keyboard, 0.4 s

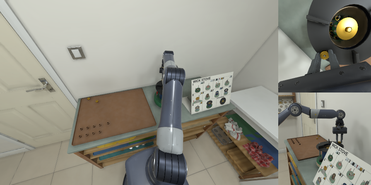R 216 560 717, 0 100 -1, -10 -1 -99, 24. Base. Head -16 45. Camera 747, 0 71 70, 100 0 0

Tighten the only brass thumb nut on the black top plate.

> a1 e48 x24
